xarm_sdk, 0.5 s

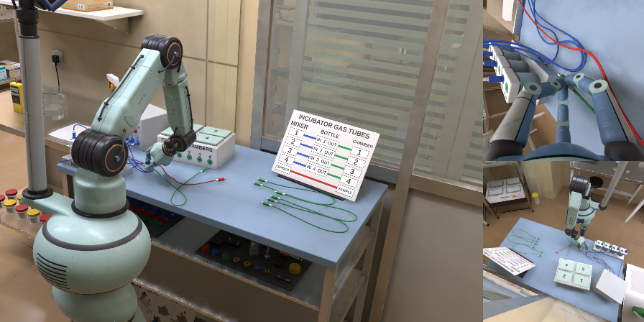R 418 181 53, 13 75 -65, -11 -64 -76, 1, tips 0 -3 144, 11 4 145, -10 4 146. Base. Camera -963 -969 897, 80 43 -42, 49 -87 5
arm.set_servo_cartesian([418.1, 180.9, 53.0, -130.5, -0.1, -9.5])
arm.set_gripper_position(7)
arm.move_thumb(0.0, -3.5, 144.2)
arm.move_index(10.9, 3.8, 145.2)
arm.move_middle(-9.8, 4.4, 145.5)
base.move(0.0, 0.0, 0.0)

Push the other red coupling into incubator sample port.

arm.set_servo_cartesian([382.5, 161.7, 28.7, -130.3, 0.1, 2.2])
arm.set_gripper_position(0)
arm.move_thumb(0.0, -0.5, 142.5)
arm.move_index(2.4, 1.3, 140.6)
arm.move_middle(-0.4, 0.3, 140.7)
